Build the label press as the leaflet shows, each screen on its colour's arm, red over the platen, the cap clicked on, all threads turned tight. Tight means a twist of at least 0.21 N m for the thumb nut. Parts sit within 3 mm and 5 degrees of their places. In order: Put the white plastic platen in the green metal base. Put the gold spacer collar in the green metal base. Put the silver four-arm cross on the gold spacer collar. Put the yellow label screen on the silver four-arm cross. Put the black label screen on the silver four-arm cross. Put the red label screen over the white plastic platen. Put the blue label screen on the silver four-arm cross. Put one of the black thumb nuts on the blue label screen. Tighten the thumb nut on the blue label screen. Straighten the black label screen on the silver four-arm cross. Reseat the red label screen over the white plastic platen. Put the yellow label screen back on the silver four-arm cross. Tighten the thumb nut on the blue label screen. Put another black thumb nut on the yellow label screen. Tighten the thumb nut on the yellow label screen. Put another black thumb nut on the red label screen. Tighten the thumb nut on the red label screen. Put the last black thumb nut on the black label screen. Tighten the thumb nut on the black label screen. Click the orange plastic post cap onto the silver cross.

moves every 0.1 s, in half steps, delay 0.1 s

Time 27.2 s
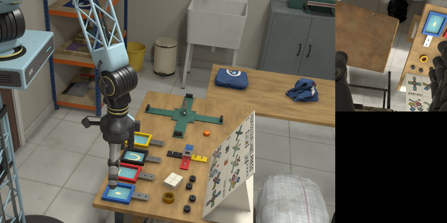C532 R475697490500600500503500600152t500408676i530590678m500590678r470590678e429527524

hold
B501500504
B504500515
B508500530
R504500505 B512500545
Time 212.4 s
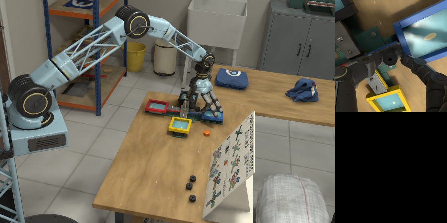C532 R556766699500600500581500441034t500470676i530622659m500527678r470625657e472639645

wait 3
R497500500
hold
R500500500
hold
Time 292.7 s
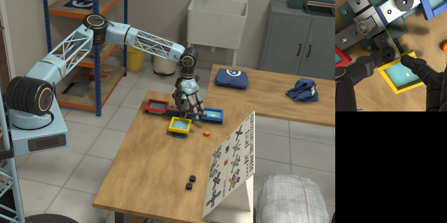C532 R538759683501600500575500434040t500467675i530610669m500530678r470610668e424668696

R504464397501450502500t500498500i500508493r500507494e522454476
R504488387501440502500i500505495r500505496e531462474
R503496392498438501500i500505496e534464472
R503502398498438501500e535466470
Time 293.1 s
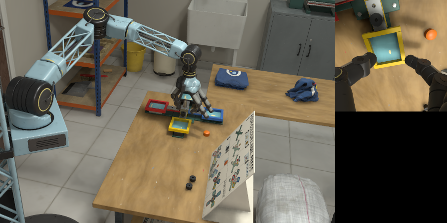C532 R538750664500600501592500461051t500461676i530620661m500536678r470621660e428658692

R503504401498436501500r500502498e538472471
R502508404498434501500e538476471
R502508407498434501500e538474468
R502508407498434501500e540472464
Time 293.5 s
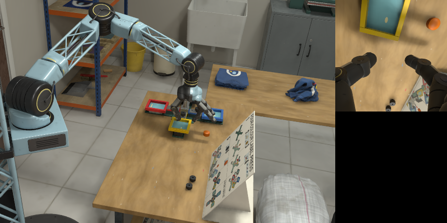C532 R538751644499600501600501507052t500461675i530625657m500536678r470624657e435651685

R502506407498432501500e540470461
R501508408498430501500e539472459
R501508408498430501500e539472456
R502510407497430500500e541472452
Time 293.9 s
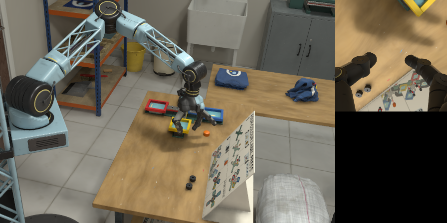C532 R539753624499600500584501554052t500461675i530625657m500536678r470625657e444645677

R504508405497430500500e541472450
R502510404497430500500e543474448
R501512402498430501500e543474443
R500512401498432501500e545474439
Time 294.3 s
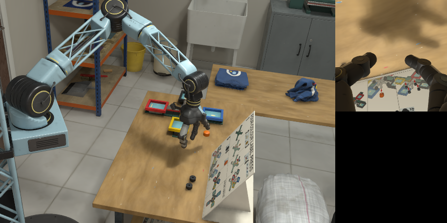C532 R539755604499600498547502588052t500461675i530625657m500536678r470625657e453639666

R502514397497432500500e545476433
R502516394497432500500e547478429
R502520394497438500500e547482426
R503522398499444498500e546486424
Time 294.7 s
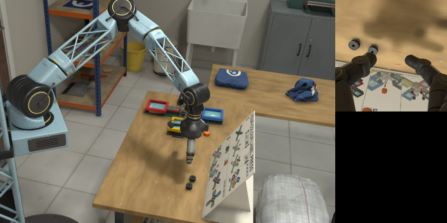C532 R540758583500600497498503600052t500461675i530624657m500536678r470625657e463634651

R502524412499454498500e541496434
R501528426499466498500
R501530452498482501500
R501530470e521504469
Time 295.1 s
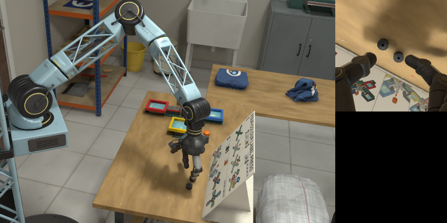C532 R540764564501600497465503593052t500461675i530624657m500536678r470625657e472632637

R501518489
hold
hold
R498500501
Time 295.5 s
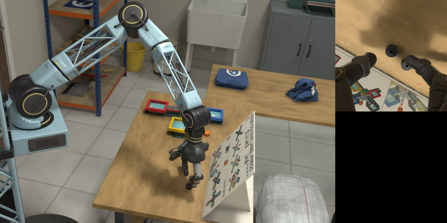C532 R540768560501600497462503593052t500461675i530624657m500536678r470625657e475633632

R500502500t500501501m500498500
R500514500500510500500t500505501m500494500
R500526500500518500500t500508500m500491500
R500534500500518500500t500510500m500489500
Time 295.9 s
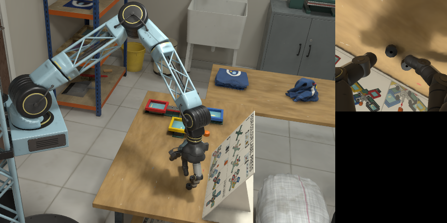C532 R540769560501600497465504594049t500462676i530624657m500534678r470625657e475634633

R498534501500514497500t500511500m500489500
R498530501500508497500t500505500m500495500e511520504
R499520498500504500500t500505500m500496500
R500510500t500503499m500496499
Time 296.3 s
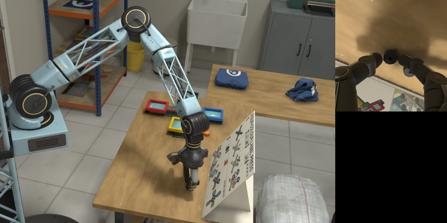C532 R540776560501600497475504597026t500473676i530624657m500522678r470625657e478638633

Rt500509497i500497503m500486495r500495504
Rt500515495i500493506m500477491r500493506
Rt500516494i500493506m500476490r500493506
Ri500492506m500478491r500492506
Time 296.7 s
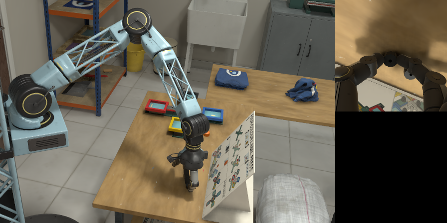C532 R540777560501600496475504597021t500475675i530622660m500519677r470621660e479639634

Rt500514495i500492506m500480492r500492506
Rt500512496i500492506m500481493r500492506
Ri500492505r500492505
R500496500t500511496i500492505m500482493r500492505
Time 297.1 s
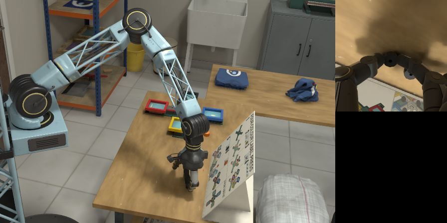C532 R540777560501600496475504597020t500476675i530612667m500519678r470612667e479639634

R500480503i500494504r500492505
R498460510500498500500t500511497i500493504m500483494r500492504
R496444532500494500500t500510497i500495502e464464523
R492440562500488500500i500498501r500496502e450460540
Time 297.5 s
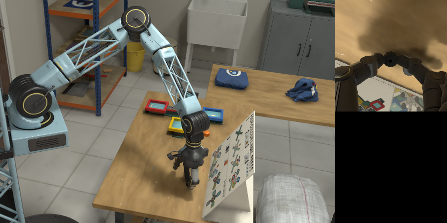C532 R540773561501600496475504597020t500476675i530604673m500520678r470602673e477636634

R489446593500480500500i500497501m500484494r500495502e438458550
R488458612500472500500t500509497i500496502m500485494e431460555
R486470619498466501500i500496502e432466552
R485478625498464501500i500497501m500486495e433470548
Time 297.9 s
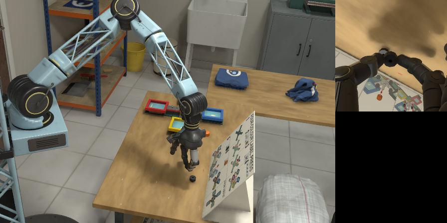C532 R538762578502600497462504592021t500476675i530599675m500520678r470596676e464628644

R484484624501460502500e439456520
R484486624501458502500e448436481
R485486622501458502500t500508498i500499500e458426454
R487486624500456500500e465440459
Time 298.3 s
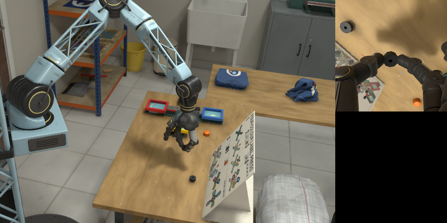C532 R534758604502600497437504578021t500476675i530596676m500520678r470595676e451618648

R487486624501454502500e471456472
R485488625501454502500m500487495e474472485
R487488624503454500500m500488495e480478488
R484490624503454500500t500507498m500488496e487484488
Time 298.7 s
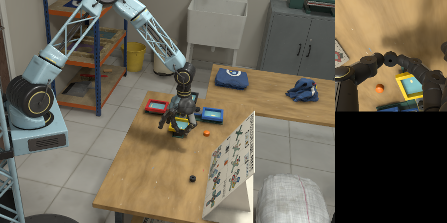C532 R532755630503600497415504553021t500475676i530595676m500520678r470595676e444608642

R485490622500456500500m500489496e492488494
R485492622500456500500e496496498
R485492625501458502500e498502504
R485494625503460500500e504508505
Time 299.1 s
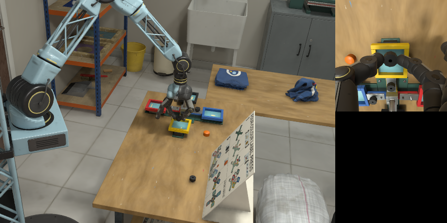C532 R528753657504600498403504522021t500475676i530595676m500520678r470595676e442606641

R485494625503462500500e506512510
R485498625500462500500
R486504619500466500500
R486512611503472500500
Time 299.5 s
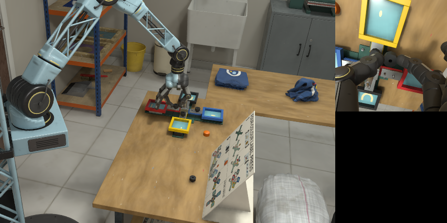C532 R525752683504600499400504494021t500475676i530595676m500520678r470595676e443609645

R490522587503482500500e520528520
R492530565502490499500e521530519
R495538538502496499500e517526517
R497536515e512522514
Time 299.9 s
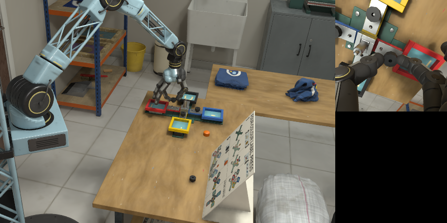C532 R523756702504600500402504479021t500475676i530595676m500520678r470595676e445615651

R500522500
hold
hold
R500500500
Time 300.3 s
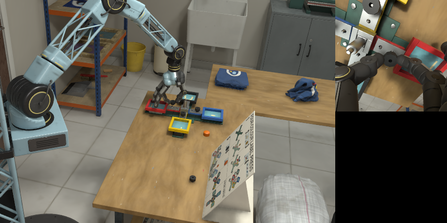C532 R523761704504600501402504479021t500475676i530595676m500520678r470595676e447618653

hold
R497504500
R494506500
R497510500
R500512500500498500500
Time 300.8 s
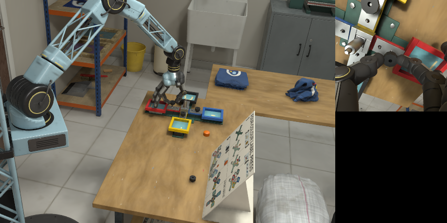C532 R522762704504600501402504479021t500475676i530595676m500520678r470595676e447618653

R500512500500496500500
R499508498500490500500e515502490
R499504498500480500500e525498477
R502502499500468500500
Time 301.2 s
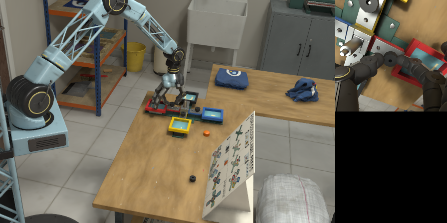C532 R522764704504600501403504475021t500475676i530595676m500520678r470595676e448619652

R502500499500464500500
R500500500501462502500
R500500500501462502500e525502471
R502502499500462500500e542504451
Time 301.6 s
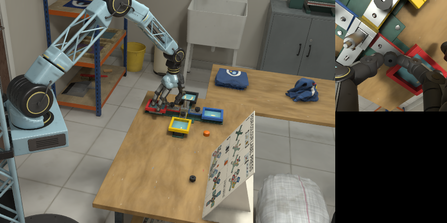C532 R522764704503600502412504452021t500475676i530595676m500520678r470595676e453619648

R500502500500464500500e558508435
R502500499501464502500e567514425
R500502500501464502500e569522421
R500502500501464502500e571532417
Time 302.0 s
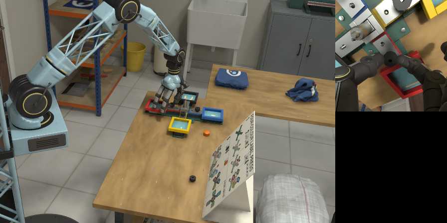C532 R522765704503600502429504430021t500475676i530595676m500520678r470595676e463620636

R499502498501464502500e574542414
R500498500501468502500e565542425
Re538528455
R498500501500494500500
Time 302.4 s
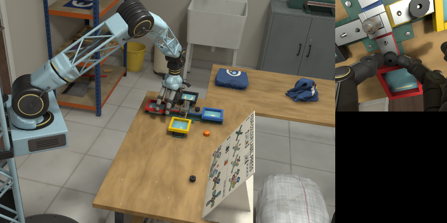C532 R522765704501600503449503414021t500475676i530595676m500520678r470595676e478628619

hold
hold
R500504500m500490497e506506495
R500508500e512512490
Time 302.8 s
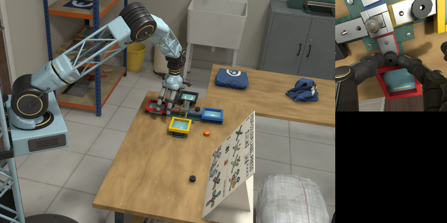C532 R522765704501600503451503413021t500475676i530595676m500520678r470595676e479629617

R500510500e514514488
R500510500500506500500e510512494
R500508500500538500500e495498510
R498506501500572500500m500488496e479484528
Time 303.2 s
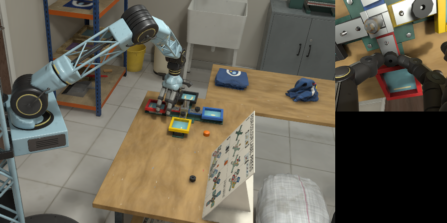C532 R522765704502600503449504414021t500476676i530595676m500520678r470595676e481631615

R497506500500592500500t500507498
R497506500500596500500m500487496
R499504498500596500500
R497504500500598500500t500509497m500487495
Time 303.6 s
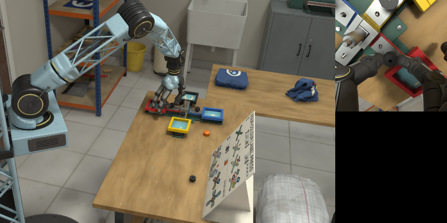C532 R522765705503600502410504456021t500476676i530595676m500520678r470595676e476627622

R498504501500600500500
R500504500498600501500
R500504500498600501500m500486495
R498504501497600500500t500511496m500484494
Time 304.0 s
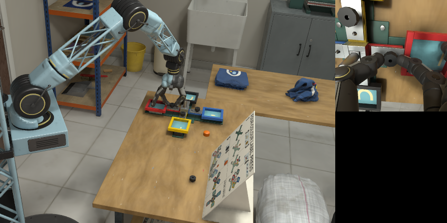C532 R522765705503600500403503525021t500476675i530595676m500520677r470595676e470624630

R498502501499602498500m500483494
R498502501500604500500t500512496m500482494
R500502500500604500500
R500504500500604500500m500482493
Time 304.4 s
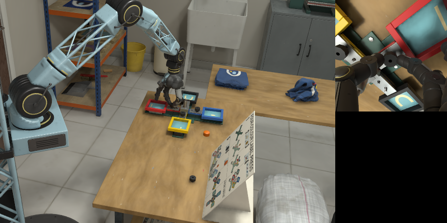C532 R522765705502600498445503583020t500476675i530595676m500519677r470595676e464623638

R500504500500606500500
R500502500500608500500t500511496m500483494
R500502500498590501500
R498502501498548501500
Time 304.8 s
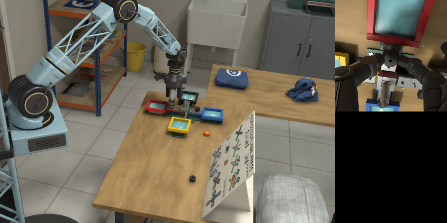C532 R522766705499600497518503598020t500476675i530595676m500519677r470595676e458623645

hold
R497502500500502500500
hold
R499504498499498498500t500506498m500491497
